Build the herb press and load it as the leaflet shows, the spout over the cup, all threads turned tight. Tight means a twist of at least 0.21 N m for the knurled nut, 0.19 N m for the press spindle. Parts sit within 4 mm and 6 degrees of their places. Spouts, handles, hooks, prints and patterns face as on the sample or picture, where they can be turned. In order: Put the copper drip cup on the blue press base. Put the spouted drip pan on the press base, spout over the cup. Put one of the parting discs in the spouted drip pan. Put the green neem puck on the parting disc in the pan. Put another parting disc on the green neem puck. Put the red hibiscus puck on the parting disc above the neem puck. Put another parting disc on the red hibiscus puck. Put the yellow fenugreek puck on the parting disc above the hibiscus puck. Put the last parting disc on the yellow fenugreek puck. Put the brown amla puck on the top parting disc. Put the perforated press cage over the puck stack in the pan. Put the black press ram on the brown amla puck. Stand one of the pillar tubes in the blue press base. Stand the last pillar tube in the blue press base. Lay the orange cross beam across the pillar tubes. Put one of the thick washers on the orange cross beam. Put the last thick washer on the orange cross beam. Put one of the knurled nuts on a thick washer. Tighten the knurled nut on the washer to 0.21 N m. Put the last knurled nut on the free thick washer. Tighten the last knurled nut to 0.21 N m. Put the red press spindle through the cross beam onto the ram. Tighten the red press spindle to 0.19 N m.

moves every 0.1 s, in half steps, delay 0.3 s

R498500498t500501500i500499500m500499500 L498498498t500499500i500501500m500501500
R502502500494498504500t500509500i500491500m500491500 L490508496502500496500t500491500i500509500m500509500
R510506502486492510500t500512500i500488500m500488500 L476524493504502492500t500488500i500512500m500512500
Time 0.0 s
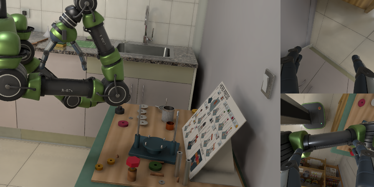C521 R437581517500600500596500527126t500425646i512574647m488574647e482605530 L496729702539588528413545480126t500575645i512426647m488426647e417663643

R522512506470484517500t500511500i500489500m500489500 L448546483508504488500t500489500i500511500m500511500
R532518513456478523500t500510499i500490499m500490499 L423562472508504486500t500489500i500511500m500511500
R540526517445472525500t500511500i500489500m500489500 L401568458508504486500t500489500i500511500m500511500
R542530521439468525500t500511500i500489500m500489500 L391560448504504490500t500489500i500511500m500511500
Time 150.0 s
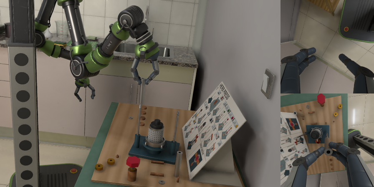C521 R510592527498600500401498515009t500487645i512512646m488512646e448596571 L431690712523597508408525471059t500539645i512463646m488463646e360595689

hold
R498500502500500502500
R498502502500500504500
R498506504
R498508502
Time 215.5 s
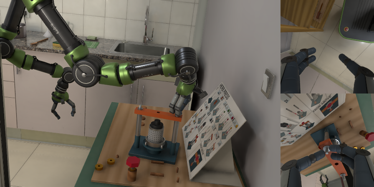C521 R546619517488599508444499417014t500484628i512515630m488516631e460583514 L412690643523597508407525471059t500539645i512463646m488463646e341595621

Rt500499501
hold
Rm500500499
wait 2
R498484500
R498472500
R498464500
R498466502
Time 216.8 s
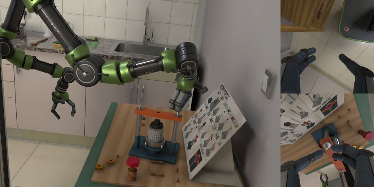C521 R546613517488599508444499417020t500481629i512518630m488518630e461582514 L412690643523597508407525471059t500539645i512463646m488463646e341595621

Rt500499501i500501501m500500501
Rt500493507i500507507m500506507
Rt500475516i500524516m500523516
Rt500457516i500543516m500542516
Rt500456510i500547509m500547509
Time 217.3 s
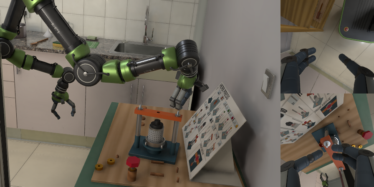C521 R546612517488599508444499417023t500479631i512519632m488520632e462582514 L412690643523597508407525471059t500539645i512463646m488463646e341595621

Rt500470502i500533501
Rt500483498i500517498m500517498
hold
hold
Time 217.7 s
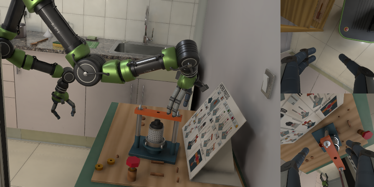C521 R546612517488599508444499417118t500432647i512568648m488568648e462582514 L412690643523597508407525471059t500539645i512463646m488463646e341595621

R492482498t500503500i500496500m500497500
R484468492500498498500t500512500i500488500m500489500
R460464477
R435472463500496498500t500510499i500490499m500490499
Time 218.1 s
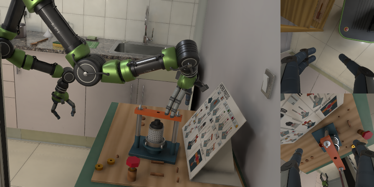C521 R546612517487599508444499417126t500426646i512573647m488573647e462582514 L412690643523597508407525471059t500539645i512463646m488463646e341595621

R411490448498494496500t500510499i500490499m500491499
R397504442496492494500t500511500i500489500m500490500
R387520444494492490500t500512500i500488500m500489500
R385528448492492486500t500512500i500487500m500488500
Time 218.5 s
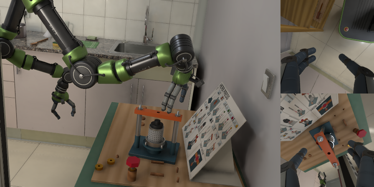C521 R537607512489599507446500416101t500440646i512558647m488559647e456585512 L412690643523597508407524471059t500539645i512463646m488463646e341595621

R385538454492492484500t500512500i500488500m500489500
R387544458492490484500t500512500i500488500m500489500
R389554462492490488500t500512500i500488500m500488500
R393560464492490492500t500512500i500488500m500488500
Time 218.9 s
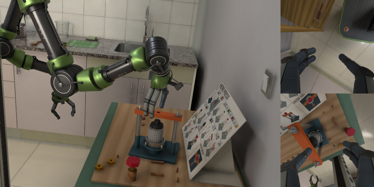C521 R518612502498600503450501413073t500455646i512544646m488545647e438595512 L412690643523597508408525471059t500539645i512463646m488463646e341595621

R397570468492490494500t500512500i500488500m500488500
R401576472492490496500t500502500i500499500m500498500
R406584478494490500500t500506499i500496499m500495499
R412588480496492502500t500501500i500499500m500499500
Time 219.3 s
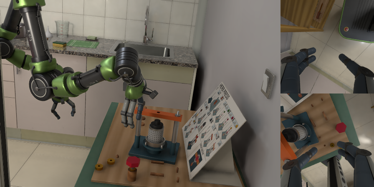C521 R499622495505600499456501410045t500469646i512530647m488532647e419600517 L412690643523597508408525471059t500539645i512463646m488463646e341595621

R420592484500492506500t500505499i500496499m500496499
R430594487502492510500t500501500i500498500m500497500
R448588491502494510500t500502500m500498500
R462578493502494508500t500504499i500497500m500497500
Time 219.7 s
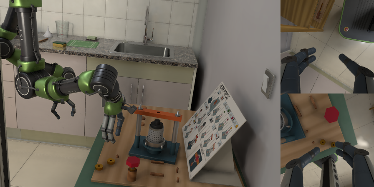C521 R484637491505600497461499408038t500473645i512527646m488529647e405602524 L412690643523597508408525471059t500539645i512463646m488463646e341595621

R478560496t500501500i500500501m500499500
R486544498t500504500i500497500m500497500
R494524500t500498501i500500501m500499500
hold
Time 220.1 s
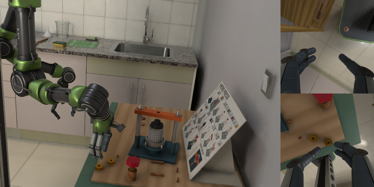C521 R476652489500600498464498407033t500476645i512525646m488526646e402602526 L412690643523597508408525471059t500539645i512463646m488463646e341595621

Ri500501500
hold
hold
hold
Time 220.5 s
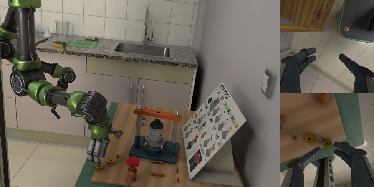C521 R476655489500600498464498407033t500474646i512525647m488525646e402602527 L412690643523597508408525471059t500539645i512463646m488463646e341595621

hold
R500500500
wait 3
R500508500500500502500
R500518500
R500530500
R500536500
R500534500
R500526500498500500500
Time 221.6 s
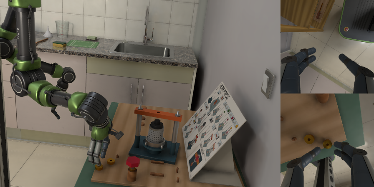C521 R476657489499600498464498407034t500474646i512525647m488525646e402602526 L412690643523597508408525471059t500539645i512463646m488463646e341595621

R500514500
hold
hold
R498500502t500505500i500496500m500496500
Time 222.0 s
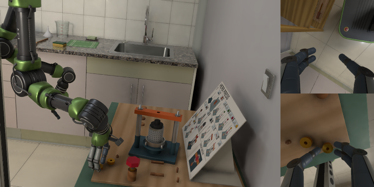C521 R476663489499600498464497407034t500474646i512525647m488525646e402602526 L412690643523597508408525471059t500539645i512463646m488463646e341595621

Ri500495500
Rt500505500i500495500m500496500
R498500500t500505500i500495500m500496500
Rt500505500i500495500m500496500
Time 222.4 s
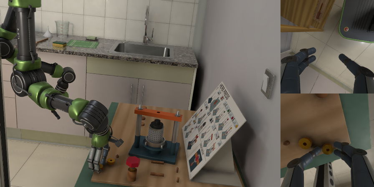C521 R476663489499600497464497407028t500477646i512523647m488522646e402602526 L412690643523597508408525471059t500539645i512463646m488463646e341595621

Rt500501500i500495500m500500501
Rt500502499i500499500m500499500
Rt500506498i500497499m500496499
Rt500508497i500496498m500494498
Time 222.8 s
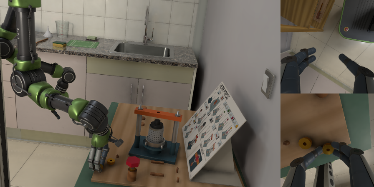C521 R476663489499600497464497407022t500480646i512519647m488521647e402602526 L412690643523597508408525471059t500539645i512463646m488463646e341595621

Rt500506498i500496498m500495498
Rt500506498
hold
Rm500495499
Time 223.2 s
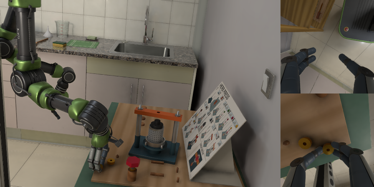C521 R476663489499600497464497407021t500481645i512518646m488520647e402602526 L412690643523597508408525471059t500539645i512463646m488463646e341595621

hold
Ri500495499
Rt500506498m500494498
R500498500
R500490500t500507498e502492500 L498492500e500492500
